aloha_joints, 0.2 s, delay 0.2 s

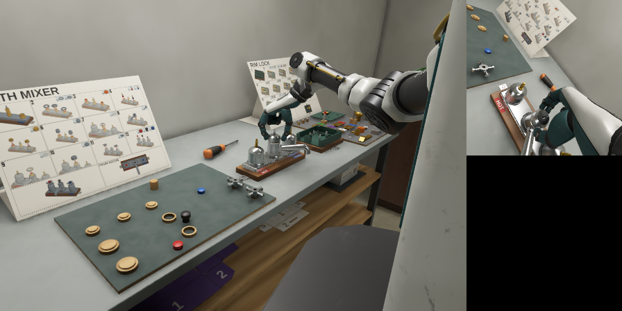R joints 34 58 54 72 -73 -45, 463 -649 100, 0 0 -100, 97 24 0, 37, tips 15 21 124, 24 72 125, 6 72 125, -10 41 65, -21 39 59. Torso joints 352. Base. Camera 79 219 434, 48 -78 -39, -85 -53 2
[0.601, 1.014, 0.950, 1.263, -1.280, -0.792, 0.38, 0.015, 0.021, 0.124, 0.024, 0.072, 0.125, 0.006, 0.072, 0.125, -0.010, 0.041, 0.065, -0.021, 0.039, 0.059, 0.352, 0.000, 0.000, 0.000]

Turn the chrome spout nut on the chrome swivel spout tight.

[0.466, 1.051, 1.090, 1.249, -1.176, -0.561, 0.18, 0.016, 0.034, 0.122, 0.023, 0.065, 0.125, 0.006, 0.065, 0.125, -0.010, 0.040, 0.064, -0.021, 0.040, 0.057, 0.352, 0.000, 0.000, 0.000]
